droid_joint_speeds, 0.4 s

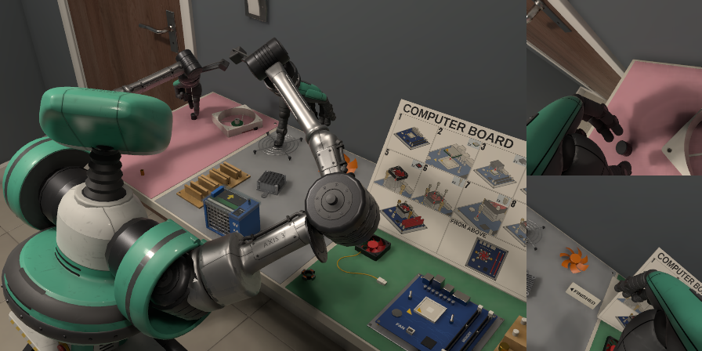R joints 141 42 -86 106 -89 93 -117, 501 -103 279, -1 0 -100, 100 0 -1, 96, tips 15 -12 123, 21 106 124, 4 106 125, -13 107 122, -28 104 102. L joints 98 51 -73 63 46 -84 69, 677 488 44, 0 0 -100, -50 -87 0, 32, tips 15 -23 124, 24 -70 125, 6 -70 125, -10 -40 66, -21 -39 60. Torso joints 150. Base. Camera -281 -799 901, 57 59 -58, 70 -71 -3

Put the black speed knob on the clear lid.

[0.00, 0.00, 0.00, 0.00, 0.00, 0.00, 0.00, 0.00, 0.000, 0.000, 0.000, 0.000, 0.000, 0.000, 0.000, 0.000, 0.000, 0.000, 0.000, 0.000, 0.000, 0.000, 0.000, -0.07, 0.02, 0.00, -0.04, -0.01, 0.10, -0.01, 0.67, 0.000, 0.000, 0.000, 0.000, 0.000, 0.000, 0.000, 0.000, 0.000, 0.000, 0.000, 0.000, 0.000, 0.000, 0.000, 0.000, 0.000, 0.000, 0.000]
